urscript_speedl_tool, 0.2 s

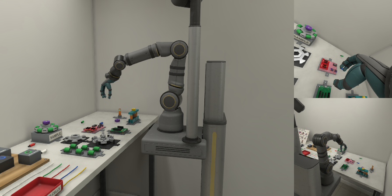R -226 215 1365, 0 100 0, -71 0 71, 35, tips 13 17 104, 20 65 105, 5 65 105. Base. Camera 436, 0 16 99, 100 0 0

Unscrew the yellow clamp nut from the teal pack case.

speedl(in_tool([-0.146, 0.064, 0.031, -0.02, 0.01, 0.67]), a=5)
rq_move(115)
set_thumb([0.000, 0.000, 0.000])
set_index([0.000, 0.000, 0.000])
set_middle([0.000, 0.000, 0.000])
set_base([0.000, 0.000, 0.00])
